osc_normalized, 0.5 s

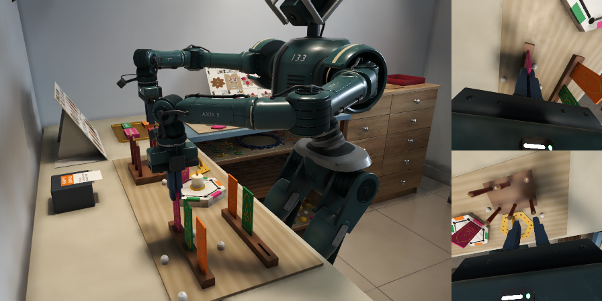R 492 -276 972, -1 0 -100, -1 -100 0, 25. L 546 181 902, 0 0 -100, -100 1 0, 3. Base. Camera 754 944 1294, -39 -86 -34, -91 41 -1

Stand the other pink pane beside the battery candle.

[0.000, 0.000, 0.000, 0.000, 0.000, 0.000, 0.54, -0.031, -0.029, 0.252, 0.000, 0.001, -0.007, 1.00, 0.000, 0.000, 0.000]
